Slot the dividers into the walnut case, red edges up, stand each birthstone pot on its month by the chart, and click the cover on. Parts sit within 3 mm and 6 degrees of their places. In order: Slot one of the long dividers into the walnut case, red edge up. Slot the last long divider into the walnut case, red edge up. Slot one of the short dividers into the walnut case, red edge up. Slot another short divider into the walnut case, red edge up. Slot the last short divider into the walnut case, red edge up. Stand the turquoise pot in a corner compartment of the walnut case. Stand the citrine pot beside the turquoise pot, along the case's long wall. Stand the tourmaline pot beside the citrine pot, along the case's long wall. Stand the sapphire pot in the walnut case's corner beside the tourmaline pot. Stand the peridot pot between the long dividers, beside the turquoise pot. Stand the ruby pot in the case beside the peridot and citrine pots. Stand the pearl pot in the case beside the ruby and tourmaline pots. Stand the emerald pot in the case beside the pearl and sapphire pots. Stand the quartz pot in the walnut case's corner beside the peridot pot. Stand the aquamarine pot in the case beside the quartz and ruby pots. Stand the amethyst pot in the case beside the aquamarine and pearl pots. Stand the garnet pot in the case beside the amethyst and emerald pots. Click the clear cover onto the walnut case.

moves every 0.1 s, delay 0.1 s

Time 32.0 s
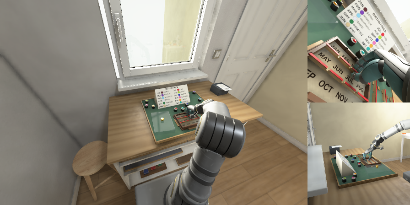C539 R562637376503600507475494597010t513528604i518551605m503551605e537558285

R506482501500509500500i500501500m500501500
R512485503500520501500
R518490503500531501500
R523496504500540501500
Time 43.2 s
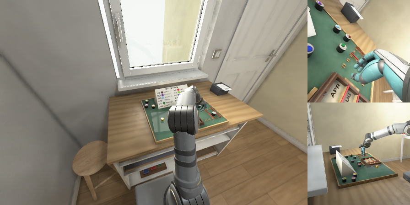C539 R587631386508600501595492529012t512527604i518552605m504552605e526570309

R537514518
R521512510
hold
hold
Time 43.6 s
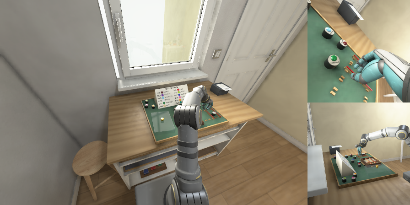C539 R598634391508600501595492529012t512527604i518552605m504552605e531575314

R501500501501500500500
hold
hold
R500502501
R499505502
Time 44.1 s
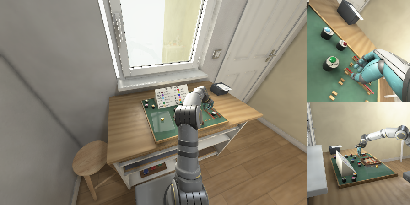C539 R599635392509600502595491529012t512527604i518552605m504552605e531575315

R499508502
R499510501
R500509500
R500507500t500501500i500499500m500497500
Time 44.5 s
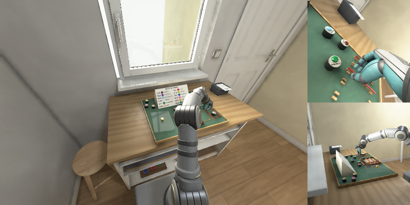C539 R598637393509600503595491529012t512527604i518552605m504552605e531576315

Rt500504500i500496500m500495500
R500502500m500495500
Ri500496500m500495500
Rt500503500i500496500m500495500
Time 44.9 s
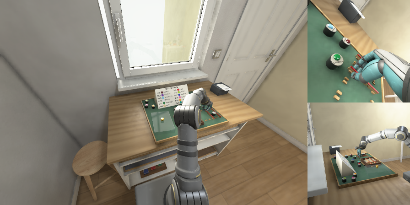C539 R599639393509600503595491529006t513530604i518549605m504548605e531576316

Rt500503501i500496501m500495500
Rt500503500i500496500m500499499
Rt500501499i500498499m500498499
Rt501506497i499497498m500497498
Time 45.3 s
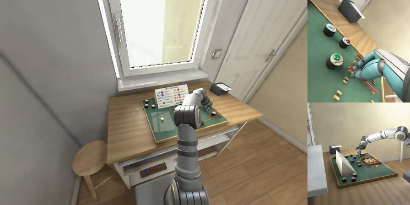C539 R599639393509600503595491529001t513532605i518545606m504545606e531576316

Rt501510496i499495497m500495498
Rt501512496i499494497
R500497501m500495498
R500493500t501510497
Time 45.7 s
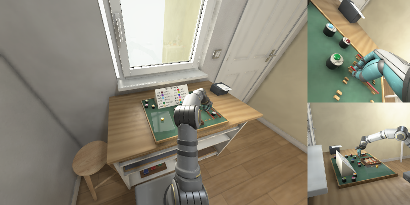C539 R599639393509600503595491529000t513533604i517545605m503544606e531576316

R498486500m500494497
R495480498
R483476494501500500500
R469475489
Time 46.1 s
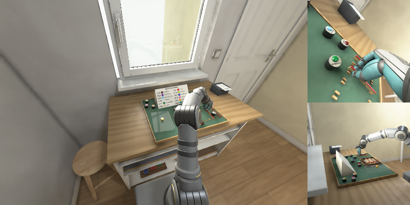C539 R598636392509600503595491529000t512533604i517544604m503544606e531575315

R449479482502500501500
R433484477502500501500
R422491472503500501500
R419496471503500501500
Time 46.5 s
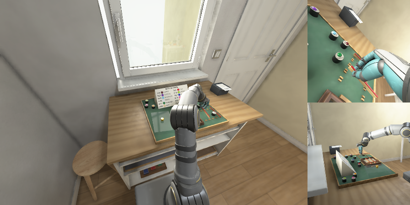C539 R585629388508600505595491529000t513533604i517545605m503543605e524568307

R428501473
R441504478502500502500
R460506485
R477506492
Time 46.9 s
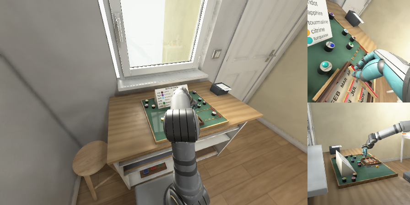C539 R562628380507599508595491529000t513533604i517545605m503543605e518561293

R489505496
hold
hold
Rt500510496m501496498
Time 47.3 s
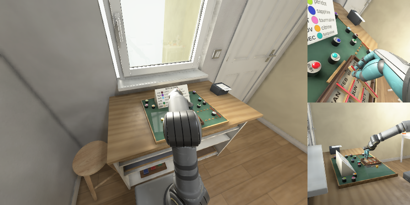C539 R556630378506599509595491529000t513533604i517545605m503543605e517560291

hold
hold
hold
R500501501499498500500
